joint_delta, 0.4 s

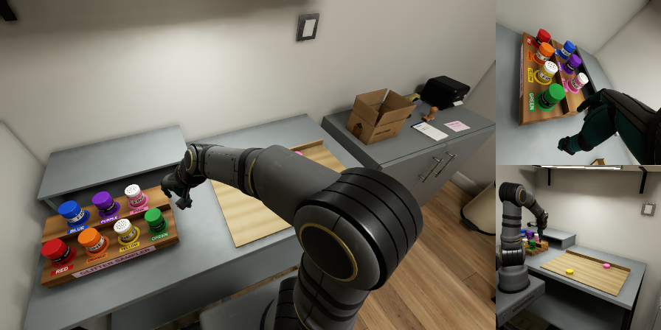R joints -53 -5 -36 124 25 28 -41, 425 163 982, 0 0 -100, 77 63 0, 36, tips 12 6 105, 13 73 105, 6 37 63. Torso joints 511. Base. Camera 14 128 1485, 65 -27 -71, -38 -93 0

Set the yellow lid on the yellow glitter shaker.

R586330360650391493414499t501500500i500499500m500500500 B500500500
